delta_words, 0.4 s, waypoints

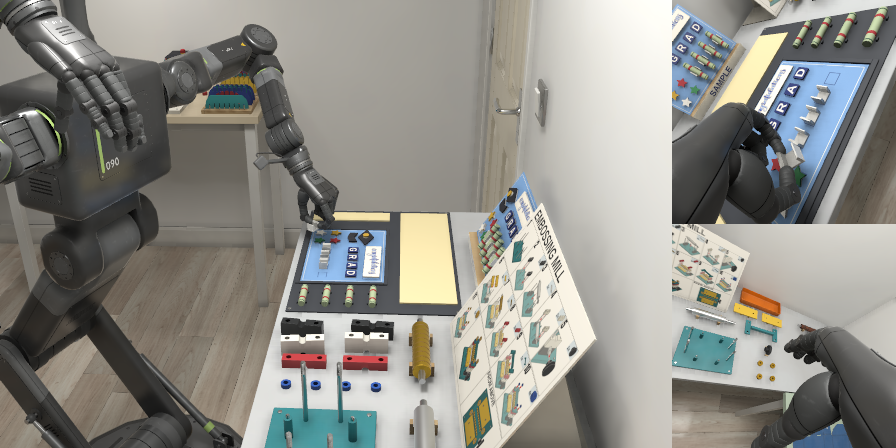R -295 290 869, 0 100 0, 89 0 -45, 96, tips 15 -12 123, 21 106 124, 4 106 125, -13 107 122, -28 104 102. L -62 777 1575, 0 100 -1, -77 0 64, 6, tips 18 -32 106, 18 -60 108, 7 -45 63, -11 -43 56, -22 -42 51. Base. Camera 818, -1 44 90, 100 2 0

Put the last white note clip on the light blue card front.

R right 1 down 1 near 1 tipaway 0 L right 7 down 3 near 89 ccw 19 close 6t500495497i501508496m500500500r500500500l500500500 B500500500
